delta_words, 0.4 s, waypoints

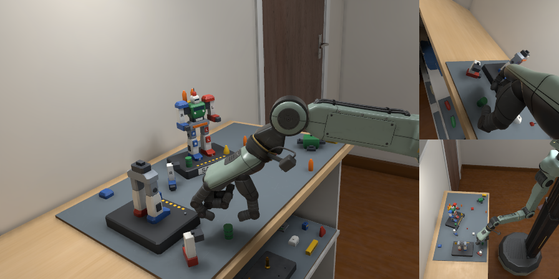R 0 427 619, -5 100 0, -99 -5 9, 29, tips 22 23 128, 22 90 131, 8 52 89, -13 48 79. Base. Camera 476, -3 36 93, 100 8 0

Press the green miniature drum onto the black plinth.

R down 7 near 2 tipaway 0t500500500i500500500m500500500r500500500 B500500500
